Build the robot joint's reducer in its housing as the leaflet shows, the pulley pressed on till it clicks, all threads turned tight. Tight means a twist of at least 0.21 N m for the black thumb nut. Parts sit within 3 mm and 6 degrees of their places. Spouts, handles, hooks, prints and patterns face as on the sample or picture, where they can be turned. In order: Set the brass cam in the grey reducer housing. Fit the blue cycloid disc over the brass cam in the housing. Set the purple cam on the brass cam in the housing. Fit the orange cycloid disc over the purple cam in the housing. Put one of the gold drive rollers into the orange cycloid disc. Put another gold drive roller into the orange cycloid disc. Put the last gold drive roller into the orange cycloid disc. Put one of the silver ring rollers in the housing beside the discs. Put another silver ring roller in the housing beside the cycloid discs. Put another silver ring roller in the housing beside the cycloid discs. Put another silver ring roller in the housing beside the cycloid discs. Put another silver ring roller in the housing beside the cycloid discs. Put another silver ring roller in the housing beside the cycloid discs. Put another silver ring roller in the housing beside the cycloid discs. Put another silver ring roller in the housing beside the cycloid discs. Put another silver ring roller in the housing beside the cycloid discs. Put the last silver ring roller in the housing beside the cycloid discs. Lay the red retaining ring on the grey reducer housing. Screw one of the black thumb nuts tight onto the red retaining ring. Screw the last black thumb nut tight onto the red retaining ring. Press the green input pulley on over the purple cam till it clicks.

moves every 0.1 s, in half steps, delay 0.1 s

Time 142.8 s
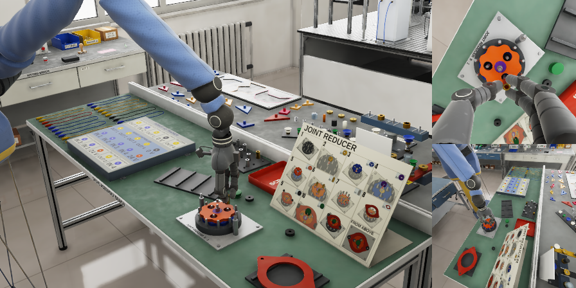C524 R496702594501600503534496594004t500487677i515513678m485513678e421530575

hold
R496494500
hold
hold
hold
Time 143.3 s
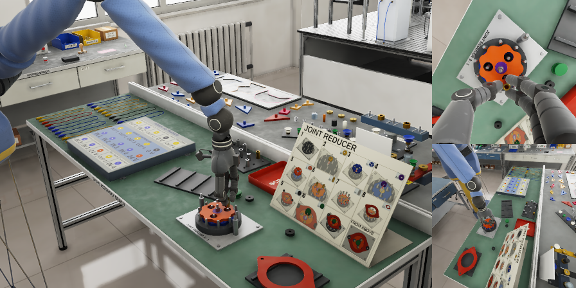C524 R496702594501600503534497594004t500487677i515513678m485513678e421530575

R501500502
hold
hold
R498496501
hold
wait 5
